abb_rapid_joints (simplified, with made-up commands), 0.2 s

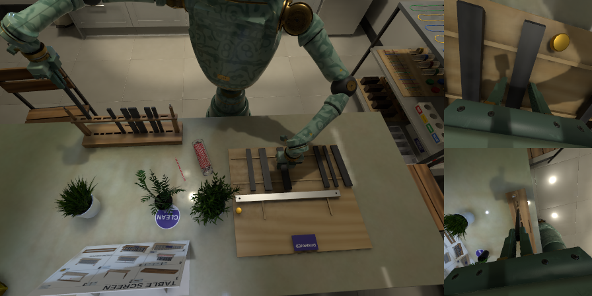R joints 109 59 -103 61 134 -112 -75, 522 -515 380, 2 0 -100, -92 -39 -2, 9. L joints 29 58 -55 90 81 -80 -106, 379 397 33, -1 1 -100, -40 92 2, 45. Torso joints 400. Base. Camera 899 243 1013, -46 -14 -88, -34 94 2
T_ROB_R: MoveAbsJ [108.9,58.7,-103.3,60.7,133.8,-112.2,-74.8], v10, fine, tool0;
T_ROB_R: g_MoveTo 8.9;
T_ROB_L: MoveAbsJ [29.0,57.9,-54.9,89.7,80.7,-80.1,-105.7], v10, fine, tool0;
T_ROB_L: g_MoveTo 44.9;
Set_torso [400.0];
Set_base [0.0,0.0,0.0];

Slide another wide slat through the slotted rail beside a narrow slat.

T_ROB_R: MoveAbsJ [107.7,59.2,-103.1,61.3,132.8,-110.7,-75.3], v50, fine, tool0;
T_ROB_R: g_MoveTo 0.0;
T_ROB_L: MoveAbsJ [28.7,56.9,-55.0,88.1,79.9,-79.1,-106.7], v50, fine, tool0;
T_ROB_L: g_MoveTo 4.9;
Set_base [0.1,-0.2,0.0];
